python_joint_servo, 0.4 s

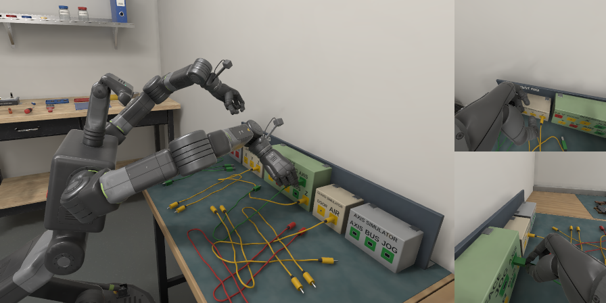R joints 136 23 -119 76 72 -87 146, 714 -230 99, 56 5 -82, 9 -100 0, 0, tips 10 41 123, 16 55 127, 6 45 63, -10 42 56, -22 42 51. L joints 146 18 -92 79 81 -91 113, 616 42 274, 36 -37 -85, -72 -70 0, 13, tips 17 -27 106, 17 -67 108, 6 -44 74, -10 -40 66, -21 -39 59. Torso joints 120. Base. Camera 232 -990 531, 29 89 -35, 95 -30 2
right.servo_j([2.376, 0.398, -2.069, 1.334, 1.260, -1.527, 2.541])
right.gripper.move(0.000)
right.move_thumb(0.010, 0.041, 0.123)
right.move_index(0.016, 0.055, 0.127)
right.move_middle(0.006, 0.045, 0.063)
right.move_ring(-0.010, 0.042, 0.056)
right.move_little(-0.022, 0.042, 0.051)
left.servo_j([2.541, 0.317, -1.600, 1.377, 1.416, -1.594, 1.973])
left.gripper.move(0.013)
left.move_thumb(0.017, -0.027, 0.106)
left.move_index(0.017, -0.067, 0.108)
left.move_middle(0.006, -0.044, 0.074)
left.move_ring(-0.010, -0.040, 0.066)
left.move_little(-0.021, -0.039, 0.059)
torso.move(0.120)
base.move(0.000, 0.000, 0.000)

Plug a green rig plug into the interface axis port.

right.servo_j([2.393, 0.430, -2.064, 1.388, 1.248, -1.524, 2.557])
right.move_thumb(0.015, 0.037, 0.124)
right.move_index(0.016, 0.056, 0.125)
right.move_middle(0.006, 0.045, 0.071)
right.move_ring(-0.010, 0.041, 0.063)
right.move_little(-0.022, 0.040, 0.057)
left.servo_j([2.544, 0.318, -1.598, 1.382, 1.417, -1.597, 1.977])
left.move_thumb(0.017, -0.026, 0.106)
left.move_little(-0.022, -0.039, 0.059)
base.move(0.000, 0.000, 0.002)
